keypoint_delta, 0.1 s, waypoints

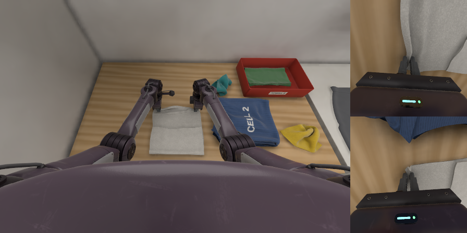R 128 746 445, -1 100 -4, 0 -4 -100, 7. L -102 746 446, 1 100 -4, 0 -4 -100, 8. Base. Head 0 62. Camera 761, 0 88 47, 100 0 0

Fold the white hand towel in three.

R500503498501501505501501496 L501503500498500506498500489 B501501500 E500496
